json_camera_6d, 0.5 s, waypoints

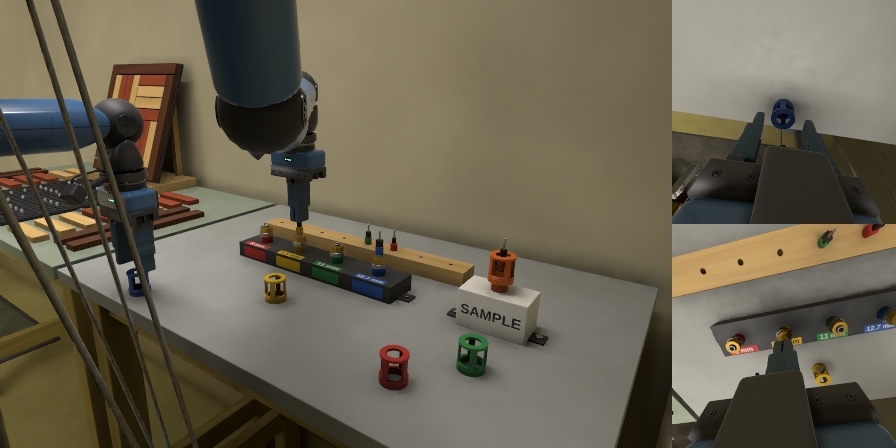R -69 -18 892, 0 95 31, 79 19 -59, 2. L -334 60 786, 0 95 30, 79 19 -59, 54. Base. Camera 1203, 0 -95 -30
{"right": {"position": [-0.069, -0.018, 0.892], "rotation": [0.615, -0.242, 0.750, 0.788, 0.186, -0.586], "gripper": 0.002}, "left": {"position": [-0.334, 0.060, 0.786], "rotation": [0.618, -0.233, 0.751, 0.786, 0.187, -0.589], "gripper": 0.054}, "base": [0.000, 0.000, 0.000]}

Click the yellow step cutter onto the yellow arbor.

{"right": {"position": [-0.069, -0.012, 0.894], "rotation": [0.614, -0.234, 0.754, 0.789, 0.185, -0.586], "gripper": 0.000}, "left": {"position": [-0.333, 0.060, 0.788], "rotation": [0.618, -0.228, 0.753, 0.786, 0.186, -0.589], "gripper": 0.054}, "base": [0.000, 0.000, 0.000]}
